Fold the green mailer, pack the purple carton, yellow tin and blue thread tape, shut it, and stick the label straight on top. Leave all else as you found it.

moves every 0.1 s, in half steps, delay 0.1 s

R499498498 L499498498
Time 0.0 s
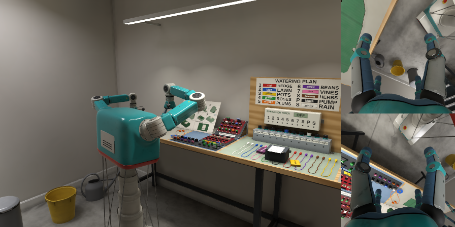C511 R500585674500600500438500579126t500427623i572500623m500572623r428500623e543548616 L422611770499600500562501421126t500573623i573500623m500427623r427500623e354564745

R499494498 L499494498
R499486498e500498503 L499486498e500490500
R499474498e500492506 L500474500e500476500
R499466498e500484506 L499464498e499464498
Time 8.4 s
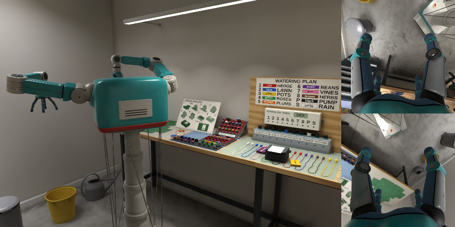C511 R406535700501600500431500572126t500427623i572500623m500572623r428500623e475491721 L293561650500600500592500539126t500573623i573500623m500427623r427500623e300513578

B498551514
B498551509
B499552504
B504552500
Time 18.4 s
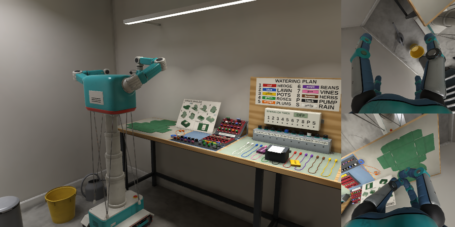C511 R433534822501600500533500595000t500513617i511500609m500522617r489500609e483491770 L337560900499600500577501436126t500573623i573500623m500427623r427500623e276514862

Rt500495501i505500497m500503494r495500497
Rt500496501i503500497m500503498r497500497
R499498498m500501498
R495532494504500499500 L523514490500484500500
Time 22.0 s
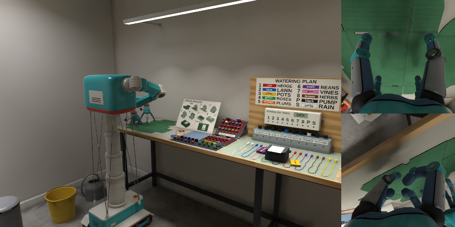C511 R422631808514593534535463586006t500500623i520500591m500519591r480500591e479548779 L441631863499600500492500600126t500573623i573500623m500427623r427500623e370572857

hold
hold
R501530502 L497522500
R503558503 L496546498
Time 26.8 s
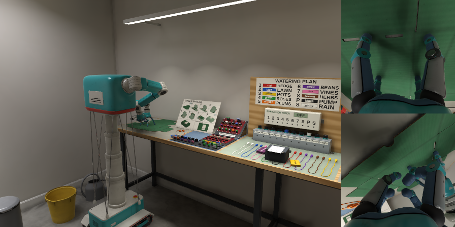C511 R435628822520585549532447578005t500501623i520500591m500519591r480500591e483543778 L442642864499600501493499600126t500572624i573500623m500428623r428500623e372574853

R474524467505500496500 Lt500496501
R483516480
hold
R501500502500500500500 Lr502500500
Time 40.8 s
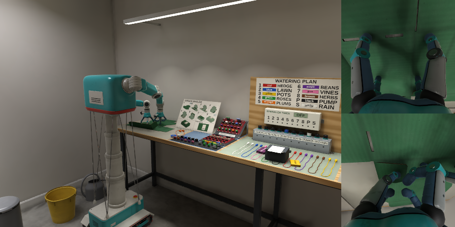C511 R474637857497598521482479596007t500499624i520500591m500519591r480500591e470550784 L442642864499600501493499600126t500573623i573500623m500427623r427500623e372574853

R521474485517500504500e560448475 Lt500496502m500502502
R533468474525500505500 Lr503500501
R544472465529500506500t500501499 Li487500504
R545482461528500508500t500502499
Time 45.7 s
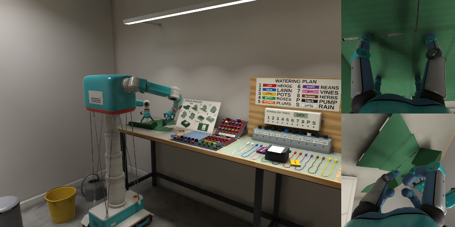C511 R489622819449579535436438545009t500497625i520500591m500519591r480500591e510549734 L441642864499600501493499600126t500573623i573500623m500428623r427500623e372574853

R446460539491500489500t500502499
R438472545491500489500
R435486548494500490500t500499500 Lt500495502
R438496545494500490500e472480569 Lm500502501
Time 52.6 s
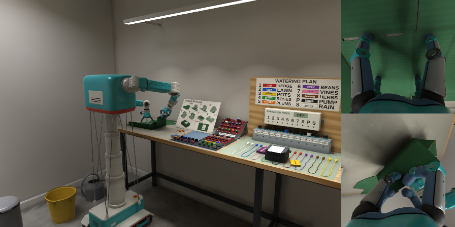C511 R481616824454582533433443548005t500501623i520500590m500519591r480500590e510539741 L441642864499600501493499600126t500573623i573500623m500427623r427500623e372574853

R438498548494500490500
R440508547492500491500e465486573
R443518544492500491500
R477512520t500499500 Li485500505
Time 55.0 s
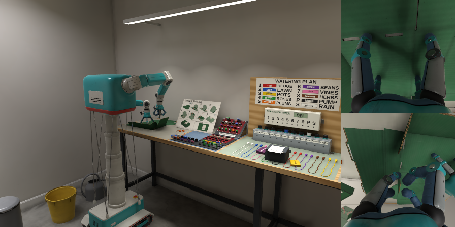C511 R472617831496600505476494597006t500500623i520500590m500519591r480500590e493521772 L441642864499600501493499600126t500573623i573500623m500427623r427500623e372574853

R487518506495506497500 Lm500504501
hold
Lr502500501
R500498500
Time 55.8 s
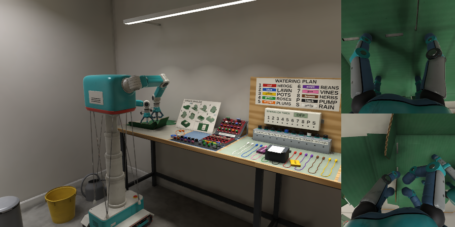C511 R467623832500600500483500599014t500493626i521500597m500521597r479500597e487525777 L441642864499600501493499600126t500573623i573500623m500427623r427500623e372574853

Rt500452495i544500514m500544514r456500514 Lr503500501
Rt500469492i528500502m500528502r472500502
Rm500513498r487500498 Lm500504502
hold
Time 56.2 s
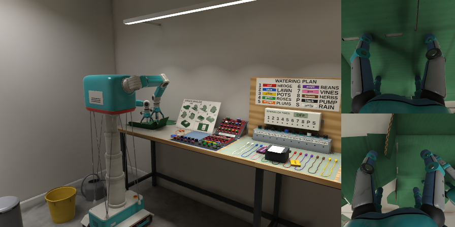C511 R467623832500600500483500598122t500433626i569500624m500569625r431500624e487525777 L441642864499600501493499600126t500573623i573500623m500427623r427500623e372574853

hold
R470476505497500503500 L496504493
R437456509493500504500 L495482494
R425476511496500501500 L486452499
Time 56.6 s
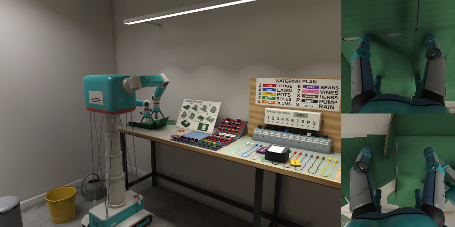C511 R465621833499600499483501599126t500427623i572500624m500572623r427500623e486524778 L441642864499600500493499600126t500572623i571500624m500428624r427500623e371575853

R431514512e458510531 L470428505500496497500t500501500i498500501m500499500r499500500
R457548524503500497500 L441430498502484496500t500503499i509500497m500497499r498500499
R484566540506500498500 L416442491505472493500t500503499i512500496
R497564542 L400446488506464492500t500502499i510500496m500498499
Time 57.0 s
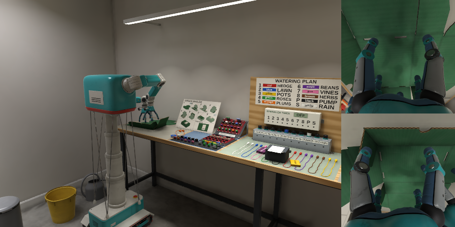C511 R452623837499600498483502598126t500427623i572500624m500573623r427500623e477526784 L434630863501600501487499599126t500570624i562500627m500429624r428500624e362575860

R500550534504500499500 L398444485505462493500e401504532
R500546518 L399444484506462495500e405480543
R500546506 L399446484506462495500e409462544
R500538500 L412454486503466495500e420468529
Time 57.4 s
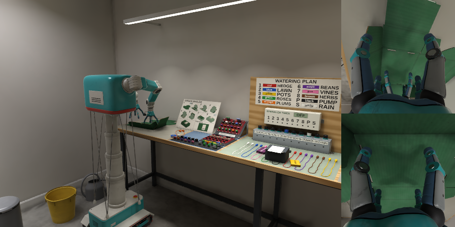C511 R451636844500600500483500599126t500427623i572500624m500573623r427500623e470541786 L413618861506600507460496592126t500572623i572500623m500427623r427500623e339576868

R502528499 L427462489502474496500
R499520498 L459476493502486499500
R500518497 L487490498
R500520497
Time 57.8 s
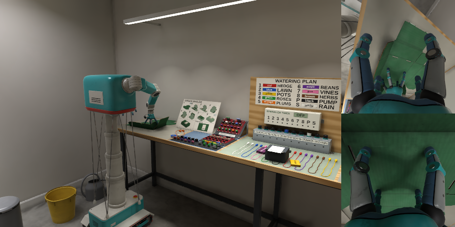C511 R451641844500600500483500599126t500427623i573500623m500573623r427500623e467546786 L398610859508599511443495582126t500573623i572500623m500427623r427500623e325572871

Rt500501501
L501500502500500500500
Rt500502501r501500500
hold
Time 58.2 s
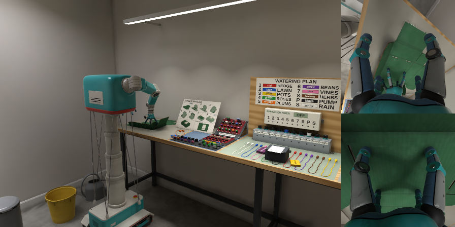C511 R451642844499600500483500599126t500426623i573500623m500573623r427500623e467547786 L398610858508599511443495582126t500573623i572500623m500427623r427500623e325572871

Rt500502501r501500501 Lt500488505i494500503m500507503r506500503
Rr501500501 Lt500460509i478500508m500521507r522500508
Rt500503501 Lt500435502i458500508m500540508r542500508
Lt500422484i458500505m500547505r542500505
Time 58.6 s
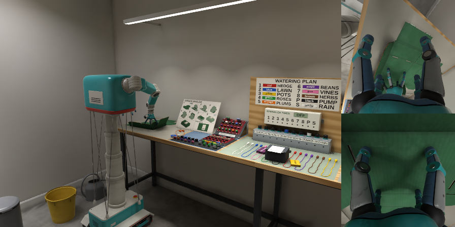C511 R451642844499600500483500599126t500426623i573500623m500573623r427500623e467547786 L398610858508599511443495582110t500557629i566500626m500434626r434500626e325572871

Lt500441478i465500501m500535501r535500501
Rt500503502
Ri498500501 Li489500499m500511498r511500499
Rt500504502r502500501 Lt500496496i493500497m500509496r507500497
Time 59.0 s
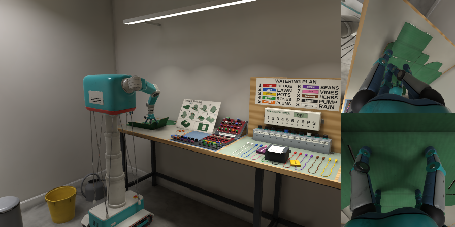C511 R451642844500600500483500599126t500426623i573500623m500573623r427500623e467547786 L398610858508599512443495582000t500483616i524500632m500475632r476500632e325572871

Lt500503501i493500489m500511488r507500489
Lt500512506i496500474m500511471r506500473
Rt500504501 Lt500516508i504500467m500501465r496500467
Lt500514507i508500475m500502467r492500475
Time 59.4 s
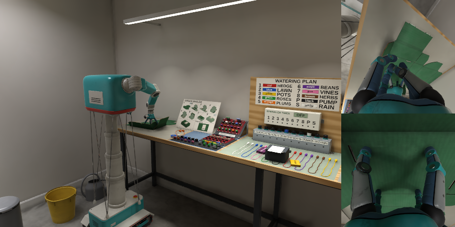C511 R451641844500600500483500599126t500426623i573500623m500573623r427500623e467547786 L398610858508599512443495582000t500484615i510500619m500479624r490500619e325572871

Rm500499500 Lt500508504m500503479
Lt500505502i504500496m500496495r496500496
Li503500497m500498497r497500497
Rt500505502i497500501 L498502501499498498500i502500497r498500497
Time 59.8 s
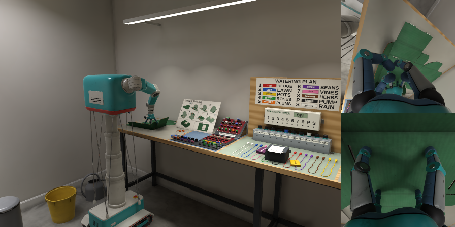C511 R451642844500600500483500599126t500426623i573500623m500573623r427500623e467547786 L398610858508599511443495582003t500498622i518500594m500482593r483500594e325572871

R500524497 L487524498484494487500m500500498
R500528497 L471548494467490473500
L461560491458488467500i500500499
Rt500506502m500499501 L464562492457490466500
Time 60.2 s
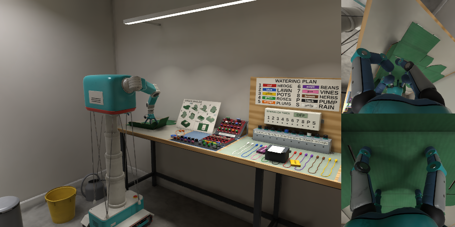C511 R451642844500600500483500599126t500426623i574500623m500573623r427500623e466547786 L394615857518598500440511579006t500500623i519500591m500480591r481500591e315575868

Ri496500501 L469562492457488463500
L474560491457488463500
L481552493462488465500
Ri496500502r503500500 L493542495468490469500
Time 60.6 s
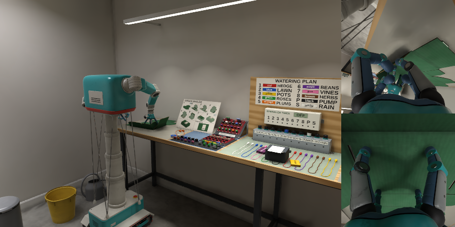C511 R451642844500600500483500599126t500426623i574500622m500573623r427500623e467547786 L387629853544585472442551564007t500500623i519500591m500480591r481500591e293579855

Rt500507503 L523526490482494482500
Ri495500503 L551508485
L554490501502500506500
Rm500499501 L541480523508502512500
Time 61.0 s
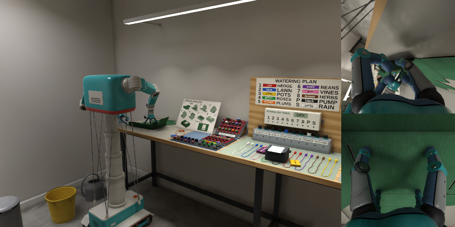C511 R451642844499600500483500599126t500426623i573500623m500573623r427500622e467547786 L391634850558572463448568552007t500500623i519500591m500480591r481500591e293585849

Rt500508503r502500502 L539474533512504516500
Ri495500502 L545472530515504521500t500499500
L552474521518504521500
L558478509518504521500t500498499
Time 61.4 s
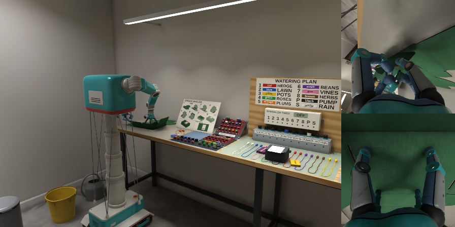C511 R451642844499600500483500599126t500426623i573500623m500573623r427500623e467547786 L400630855548582468442557558008t500502624i519500591m500480591r481500591e304583857

L560482496518504521500
Rt500509503r503500501 L559488486517504520500t500498498
L553496476512506516500t500498498
Ri494500502 L546500468509506511500t500498498
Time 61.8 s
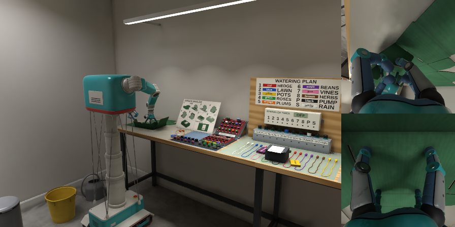C511 R451641844499600500483500599126t500426623i573500623m500573623r427500623e467547786 L412626855534592479436538567007t500501624i519500591m500480591r481500591e322582863

Rm500499500 L537506460505506506500
L529512454501506502500t500498499
L518518453498506501500t500497499
Rt500510503 L507520457500506500500
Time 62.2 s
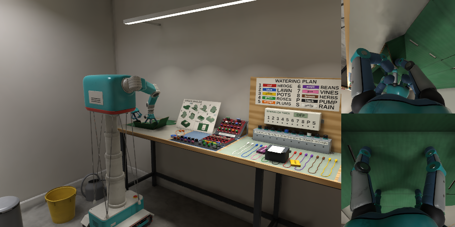C511 R451642844499600500483500599126t500426623i573500623m500573623r427500623e467547786 L420627846528594482438532572006t500500622i519500591m500480591r481500591e334583862

L501504492500502500500t500499500
L497486534499496498500
Rr504500502 L487480559497494500500t500501501
Ri493500502 L476484561497492500500
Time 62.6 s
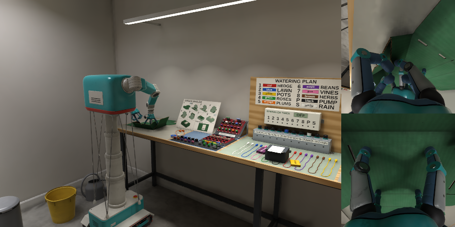C511 R451642844500600500483500599126t500426623i573500623m500573623r427500623e466547786 L421628844528594482439532572004t500498622i519500591m500480591r481500591e334584861

Rm500498501 L463492553497492497500t500502501
Rt500511504 L456496543493494492500
Ri493500503 L449494536491498489500
L448492537492498491500
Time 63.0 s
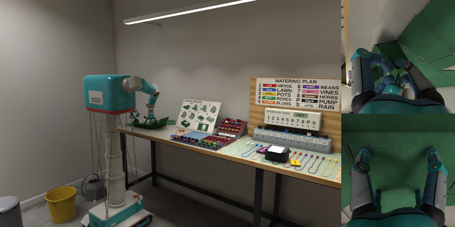C511 R451642844500600500483500599126t500426623i573500622m500573623r427500623e466547786 L413626855532593480436536568006t500500623i519500591m500480591r481500591e324581864

L479502555496492495500
Ri492500503 L517514581500486500500
L535520596503482503500
L538522599504480505500
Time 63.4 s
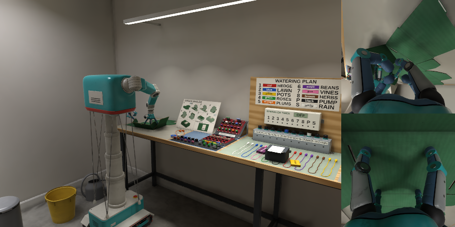C511 R451642844500600500483500599126t500427623i573500623m500573623r427500623e466547786 L408626867537591480434541563006t500500623i519500591m500480591r481500591e318579865

Rt500512503 L535522596505482503500
L536522593505482503500
Ri492500503 L532518580504484502500
Rt500512504i492500504 L525516563504488502500
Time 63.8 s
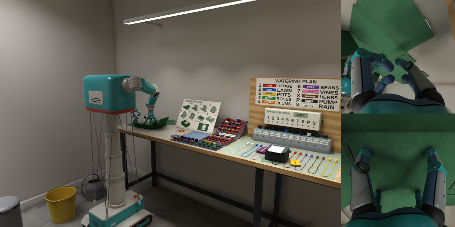C511 R451642844500600500483500599126t500427623i573500623m500573623r427500623e467547786 L415631888537592488425537554006t500500623i519500591m500480591r481500591e329577868

L516534534
Ri491500504 L512552508
Rm500497501r505500501 L509550498500498500500
L510534497
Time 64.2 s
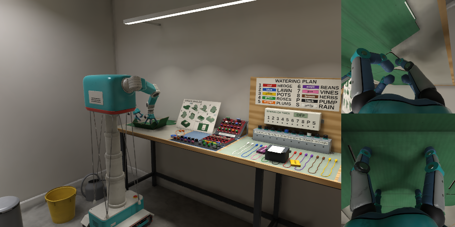C511 R451641844499600500483500599126t500427623i573500623m500573623r427500623e467547786 L419638896537593491422536551006t500500623i519500591m500480591r481500591e337577867

Ri491500503 L518518490
Rm500497502r505500502 L527504485
L519502489
L516504491
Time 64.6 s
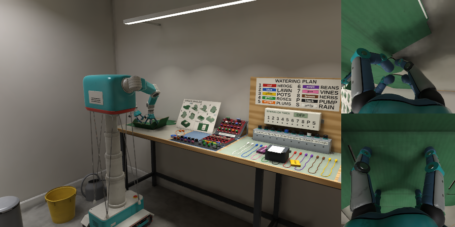C511 R451642844499600500483500599126t500427623i573500623m500573623r427500622e467547786 L421642894536593492421535550006t500500623i519500591m500480591r481500591e340579865

hold
hold
Ri491500502r505500502 L512500492495502488500
L512494492493502477500t500498499
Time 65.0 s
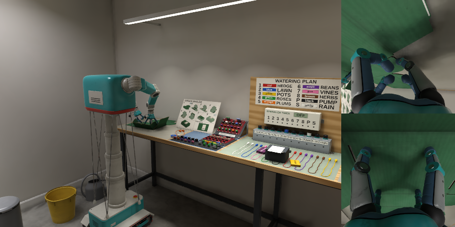C511 R451641844499600500483500599126t500427623i573500623m500573623r427500623e467547786 L422642894536593493421535550008t500502624i519500591m500480591r481500591e340578865

Rm500497501 L509488495491500471500
Rr505500503 L507480496491500468500
Ri491500503 L510468497493500474500t500493497
L515458493494502481500t500489495
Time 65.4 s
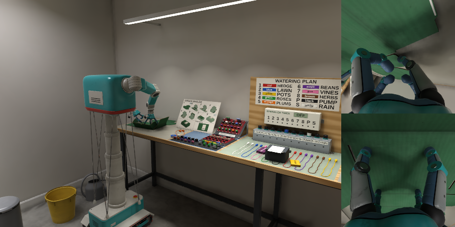C511 R451641844500600500483500599126t500427623i573500623m500573623r427500623e467547786 L422640893553584488429552548013t500507626i519500591m500480591r481500591e333582864

Rt500512504 L524454488t500488494
Ri491500504 L528462484
R499530496500498500500 L512492495499500498500t500492496
Rr505500501 L485524513t500497498
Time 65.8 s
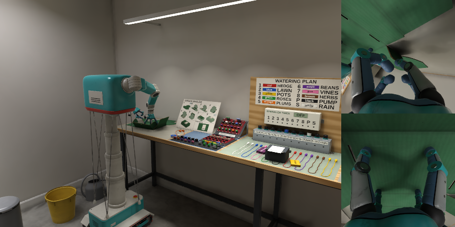C511 R451641844500600500483500599126t500427623i573500623m500573623r427500624e467547786 L425630891560579486434558548003t500497622i519500591m500480591r481500591e331581864

L467546526502500509500t500498499
L468552527503500516500
L484542519503500513500t500505503
L501528504501500504500t500506503
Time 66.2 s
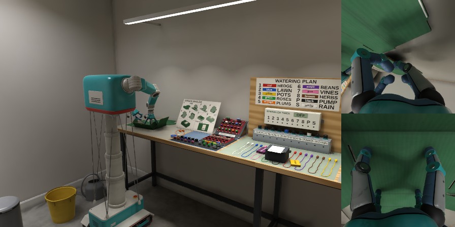C511 R451641844499600500483500599126t500427623i573500623m500573623r427500623e467547786 L420639895555583487431553548000t500493620i519500591m500480591r481500591e331581864

Rm500496501 L513514494499500498500t500506503
Rt500511504 L522502489498500494500
L519490491498500491500
L512480495497500490500
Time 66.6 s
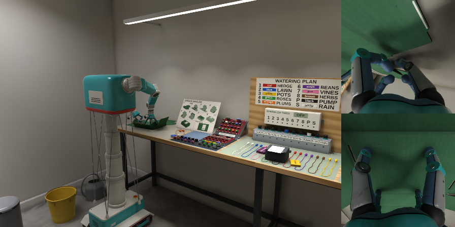C511 R451641844499600500483500599126t500427623i573500623m500573623r427500623e466547786 L422642894555583487431554548006t500500623i519500591m500480591r481500591e333582863

Rt500511503 L509474495497500490500
L516472491498500489500
Rt500510503 L525470486500500497500
L531468481501500507500
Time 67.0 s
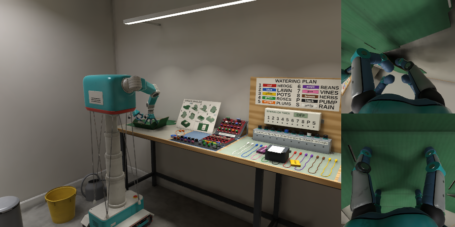C511 R451641844499600500483500599126t500427623i573500623m500573623r427500623e466547786 L424637892561578486435560547007t500500623i519500591m500480591r481500591e331583862

Rm500496502 L539468477502500517500
L543474473504500523500t500499500
Rr505500503 L546480471505500525500
L546492471507500526500t500499499
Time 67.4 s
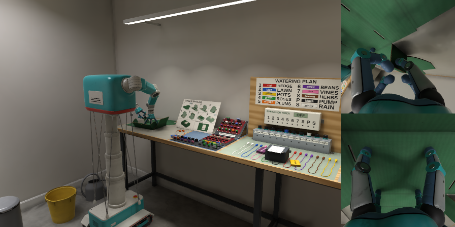C511 R451641844499600500483500599126t500427623i573500623m500573623r427500623e466547786 L432630886553584488429552548007t500501624i519500591m500480591r481500591e338580865

L547506472505500527500
Ri491500503m500496502r505500502 L546516474505500527500t500498499
L542526475505500527500
Rt500509503 L537534479507500526500
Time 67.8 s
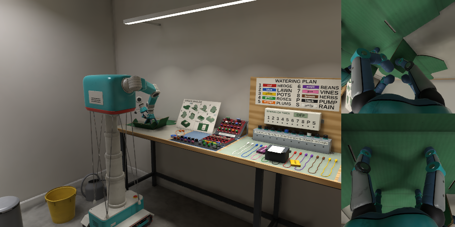C511 R451641844500600500483500599126t500427623i573500623m500573623r427500624e466547786 L441631880535593492421534550006t500500623i519500591m500480591r481500591e354575864

L531540484505500525500
L524540488505500522500
Rr505500501 L513526494503500513500
L506510500
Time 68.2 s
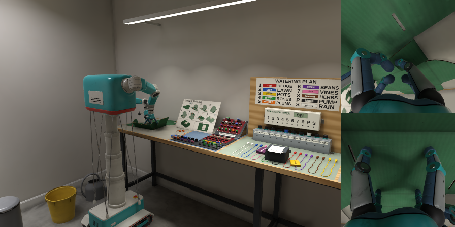C511 R451641844500600500483500599126t500427623i573500623m500573623r427500624e466547786 L447639876517598496416517551005t500499623i519500591m500480591r481500591e371571857

Lt500502501
hold
Rr505500502 L500500503499500498500t500503502
L491482511495500488500t500504502
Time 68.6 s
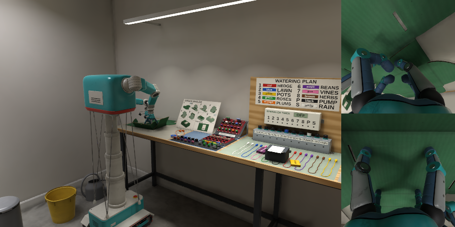C511 R451641844499600500483500599126t500427623i573500623m500573623r427500623e466547786 L447640876515599497415515551004t500498622i519500591m500480591r481500591e373570856

L479462518495500478500
Rt500508503 L465456527494500471500
L458462531492500470500
L453474535494500471500t500499500
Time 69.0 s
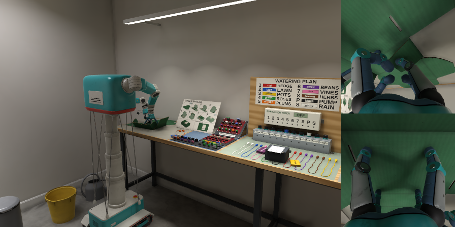C511 R451641844499600500483500599126t500427623i573500623m500573623r427500623e467547786 L443633878529596494419528551007t500501624i519500591m500480591r481500591e359573863

Rm500496501 L450486537493500474500
L446500541493500477500
L440510541494502484500
L424512528496504498500
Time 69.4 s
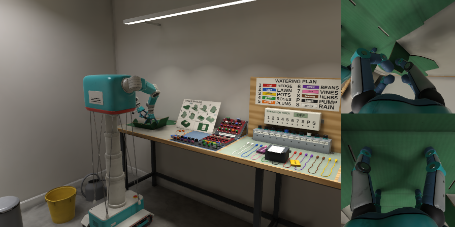C511 R451641844499600500483500599126t500427623i573500623m500573623r427500623e466547786 L432630886548587489426546549006t500500624i519500591m500480591r481500591e340578866

L410510512495506510500
L403508504495508515500
L401508501496508517500e432494501
L402508503495508515500
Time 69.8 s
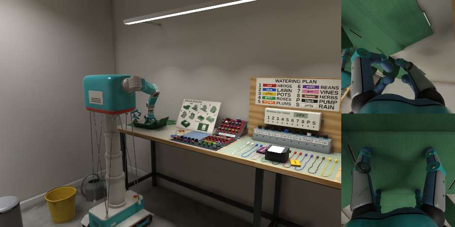C511 R451641844499600500483500599126t500427623i573500623m500573623r427500623e466547786 L413632889544589484426545550006t500500624i519500591m500480591r481500591e325577867

L408506503495508515500
Rt500507502m500495502r505500503 L420506503496506514500
L443510501496504511500
L474530501
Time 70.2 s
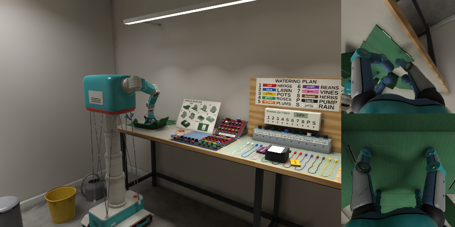C511 R451641844499600500483500599126t500427623i573500623m500573623r427500623e466547786 L392633889533592480425539553006t500500624i519500591m500480591r481500591e311575867

L500552497
L510550497
Rm500496502r506500502 L513530497
L519514491
